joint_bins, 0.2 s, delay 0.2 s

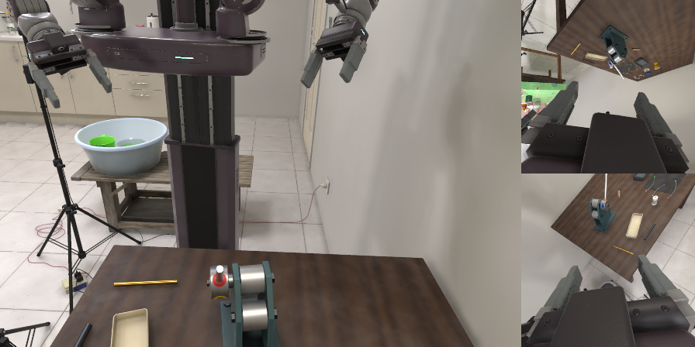R joints 18 1 55 129 -74 -51 5, 303 -91 1166, 38 66 -64, 79 -59 -14, 94. L joints 98 20 19 130 53 53 -12, 176 391 1202, 68 -28 -68, 60 75 29, 94. Torso joints 940. Camera 929 380 1351, -88 -14 -46, -17 98 3

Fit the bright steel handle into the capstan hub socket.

128 128 128 128 128 128 128 255 80 130 120 118 97 113 150 255 128
